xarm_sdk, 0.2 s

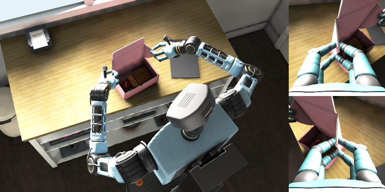R 556 -210 159, 55 56 -62, 62 -77 -16, 0, tips 19 -5 131, 19 9 131, -19 7 130, -19 -4 129. L 558 42 159, 53 -57 -62, -63 -76 16, 0, tips 19 7 131, 19 -7 130, -19 -8 131, -19 3 128. Base. Camera -146 391 1600, 33 -27 -91, -54 -84 5
right.set_servo_cartesian([556.0, -209.9, 159.2, -165.7, -50.5, 27.5])
right.set_gripper_position(0)
right.move_thumb(18.5, -4.8, 131.2)
right.move_index(18.6, 8.7, 130.6)
right.move_middle(-18.6, 6.8, 130.3)
right.move_ring(-18.6, -4.1, 129.4)
left.set_servo_cartesian([557.6, 42.3, 159.5, 165.5, -50.0, -28.4])
left.set_gripper_position(0)
left.move_thumb(18.7, 6.7, 130.9)
left.move_index(18.6, -7.0, 130.2)
left.move_middle(-18.6, -8.0, 130.8)
left.move_ring(-18.6, 2.5, 128.4)
base.move(0.0, 0.0, 0.0)

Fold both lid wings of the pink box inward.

right.set_servo_cartesian([542.0, -192.5, 156.0, -153.9, -46.8, 8.8])
right.move_thumb(18.6, 7.0, 125.4)
right.move_index(18.6, -10.2, 121.0)
right.move_middle(-18.6, -10.3, 121.6)
right.move_ring(-18.6, 9.9, 121.9)
left.set_servo_cartesian([543.4, 25.0, 156.1, 154.4, -46.7, -10.3])
left.move_thumb(18.6, -6.1, 124.6)
left.move_index(18.6, 10.2, 120.9)
left.move_middle(-18.6, 10.3, 121.6)
left.move_ring(-18.6, -10.2, 122.0)
base.move(-0.1, 0.0, 0.0)
